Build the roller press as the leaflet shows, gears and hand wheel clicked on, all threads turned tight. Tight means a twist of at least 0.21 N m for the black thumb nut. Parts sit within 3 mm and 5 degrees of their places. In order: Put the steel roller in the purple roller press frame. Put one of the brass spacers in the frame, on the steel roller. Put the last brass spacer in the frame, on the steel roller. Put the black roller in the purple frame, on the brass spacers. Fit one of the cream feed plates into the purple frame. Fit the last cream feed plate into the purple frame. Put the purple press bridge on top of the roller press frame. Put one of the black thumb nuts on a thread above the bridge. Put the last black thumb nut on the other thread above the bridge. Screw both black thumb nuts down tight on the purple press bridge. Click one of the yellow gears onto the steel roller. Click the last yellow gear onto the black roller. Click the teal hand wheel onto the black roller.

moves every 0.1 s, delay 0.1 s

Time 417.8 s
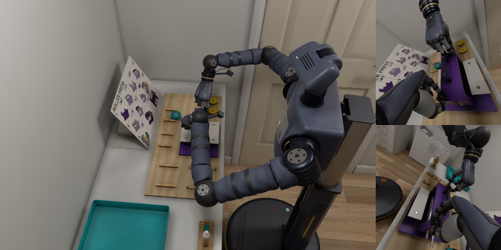C547 R523797551500600500462500407019t514529624i524561625m506563625r490540563l479539557e602755601 L507797510500600499523499403011t516472624i515437625m506456571r490460563l479460557e517763409

R500499500500542500500r500500497l500500498 L499500499500546500500m500500497r500500497l500500498
R501500500500541500500 L499499499500545499500i503517494m500500497r500500497l500500498
R501500500500541500500r500501497l500500498e508506498 L499499499500545499500
R501500500500543500500e501520494 L499500499500547500500t499488497i503517495m500500497r500499497l500499498
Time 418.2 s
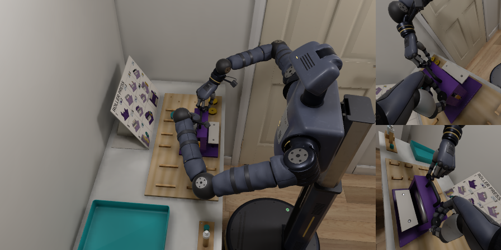C547 R523797551500600500414500449019t515529624i524562625m506564625r490540560l479540555e612749604 L507797510499600500456500410010t516471624i515436625m506456567r490460560l479460555e516760415

R501500500501545500500t503515496i498491498l500500498 L499499499500548500500t499489497i503515495l500500498
R501499500501539500500t501507499i499496499m500496499r500499500l500501500 L499499498500541500500t499495499i501507498m500500499r500500499l500500499
R500499500500528500500t500499500i500500499m500499500r500499501l500500501 L499499498500528500500t500501500i499500500m500500502r500501502l500500501
R500500500501515500500t500498500i500501500m500501500 L499499498500515500500t500502500i499499500l500500502e500488516
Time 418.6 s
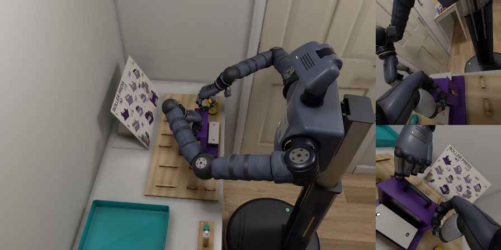C547 R523797551499600499400499508019t515529624i525562626m506564626r490541558l479540553e609759601 L507797510500600501410500457010t516471624i516435625m506456565r490459557l478460552e516755432

R501500500501506499500t500497500i500503500m500503500r500500501 L499499499500506500500t500504500i500499500
Rt500497500i500504500m500504500 Li501499499
Rt500496500i499507500m500505500r500500502l500500502 Lt500502500
R500500500l500499504
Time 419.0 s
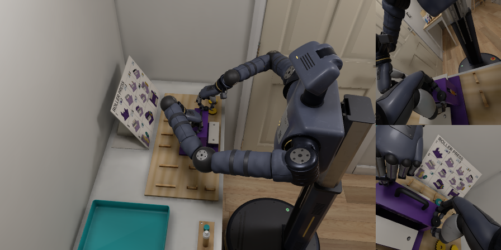C547 R523797551500600500403500522026t514526625i525566626m506567626r490540559l478540554e607762599 L507797510500600501405500470015t516474624i515431626m507456567r490460560l478460554e516752436

R500500499500499500500t501499500i499503500r500500502 Li500501500
R500500499500494500500r500500502l501499502 L500500500500495500500
R500500500500487500500r500500502l501500502 L500500500500487500500
R500500500500474500500r500500502 L500500499500475500500
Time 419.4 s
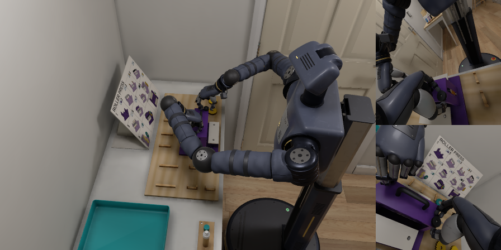C547 R523797551500600500402500519033t515523625i524571626m506571626r491540562l478539558e607761599 L507797510500600501406500467016t516475624i515431625m506456567r490460560l478460554e516752436

R501500499500462500500m501499499r500500502 L500500499500464500500
R500500499500457500500r500500502 L500500499500459500500
R499499500499456500500 L500500499501459499500
R499499501499457500500r499500502 L500500500501460499500e499504466
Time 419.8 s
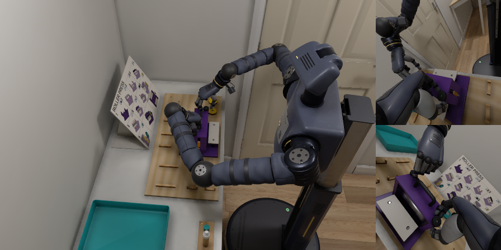C547 R523797551501600501405501468032t515523625i524571626m506570625r491540564l479539559e612753603 L507797510499600500432499426016t516475624i515431625m506456567r490460560l478460554e515757422

R500499501499456501500 L500500500500459500500
R500500500499455501500t500501500i500499500 L501500500500458500500i500499500m500500502r500500502l501500501e505511479
R500500499500453500500t500505500i500494500m500496500 L501500500500456499500t500501500m500501503r500500503l501501503
R500500499500450500500t500505500 L500500500500454499500i500499500m500500505r500499503e506514495
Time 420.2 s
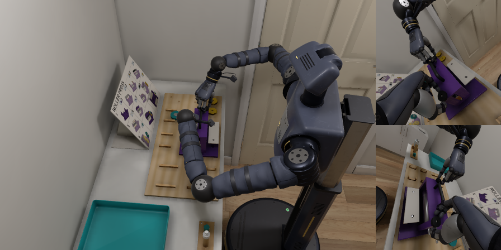C547 R523797551500600500438500422032t515523625i524571626m507570625r490540566l479539559e607755602 L506797510499600500480500402016t516475624i515431625m507456567r490460560l478460554e516760409

R500500498500456500500t500505500i500494500m500496501 L499501500500452500500t499497501i500504500m500500506r500499505l500501504
R500500499500469500500t500502500i500494500m500496501 L500501500500451500500t499497501
R500500500500487500500t499500500i500494500m500495500 L500499500500457500500t499497500i500504500
R500500500501505500500i500494500m500494500 L500499501500470501500t500501500i500504500
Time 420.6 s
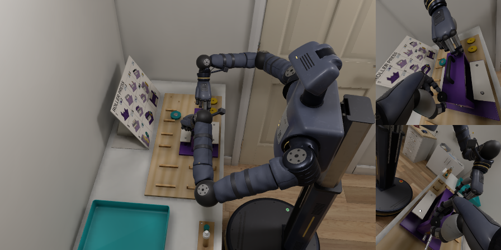C547 R523797551500600499504499400022t516527625i524563626m506564626r490540566l479539559e592761597 L507797510500600500556500417014t515474625i515433625m507457574r490460566l478461559e518766410

R500500500501523500500t499505499i500497499m500498499e520492509 Li500504500
R500501501501540500500t500513497i499496498m500496498r500501498l500501499 L500500500499504500500i500505500
R500501502500549500500t502520494i498494497m499493496r500500497l501500497 L500500500499520500500t501495499i500503499
R500500501500549500500t502520494i498491497m499490496l501500497 L501501500499534500500t501490498i501507498m500500498r500500498l501499498
